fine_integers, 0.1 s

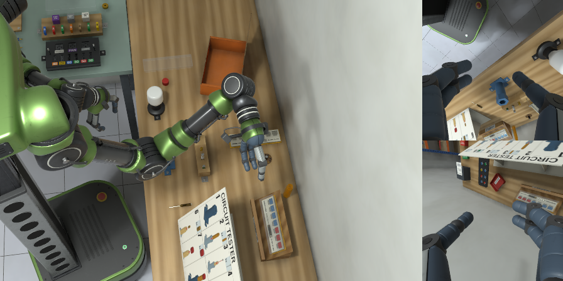R 539 -415 1296, -16 -64 -75, 7 75 -66, 55, tips 0 -37 145, 12 36 147, -12 36 147. L 259 61 1051, 12 -7 -99, 90 42 8, 58, tips 0 38 146, 12 -37 147, -12 -37 147. Camera 96 -885 2705, 24 38 -89, 89 -46 4
53945,-41528,129562,-1812,-28192,10483,5531,0,-3665,14529,1151,3576,14659,-1152,3576,14659,25928,6072,105144,16175,25300,160,5767,0,3753,14567,1151,-3723,14656,-1151,-3724,14656

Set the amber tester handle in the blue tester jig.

58050,-41582,122922,49,-29395,9236,5512,0,-3645,14531,1152,3594,14627,-1152,3594,14627,25922,6064,105156,16176,25302,161,5771,0,3780,14569,1151,-3755,14674,-1151,-3755,14674
